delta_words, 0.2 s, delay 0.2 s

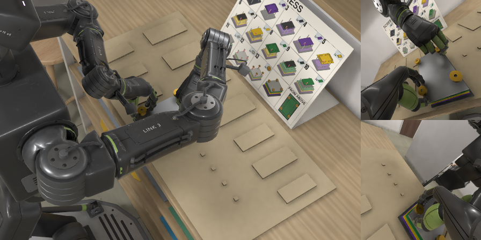R 39 1101 803, -1 100 0, -56 0 -83, 34, tips 15 22 124, 24 71 125, 7 72 125, -10 40 66, -21 39 59. L -114 1100 822, 1 100 1, -75 1 -66, 35, tips 15 -22 125, 24 -71 126, 6 -72 126, -10 -40 66, -21 -39 60. Base. Camera 1191, 0 81 58, 100 0 0

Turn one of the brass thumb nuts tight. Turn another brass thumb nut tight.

R near 1 tipaway 0 open 1t500500500i500500500m500500500r500500500l500500500 L left 2 tipaway 0 open 1t500500500i500500500m500500500l500500500 B500500500
